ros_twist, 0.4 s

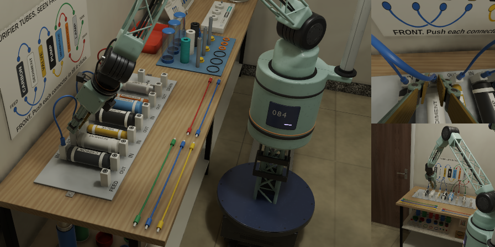R 597 -685 99, -10 -52 -85, -98 20 -1, 24. Base. Camera 1765 -29 1075, -79 -18 -59, -26 96 5

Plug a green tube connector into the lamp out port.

twist: {linear: {x: 0.002, y: 0.016, z: 0.013}, angular: {x: 0.00, y: 0.00, z: 0.00}}
gripper: {position: 0.024}
cmd_vel: {linear: {x: 0.000, y: 0.000}, angular: {z: 0.000}}
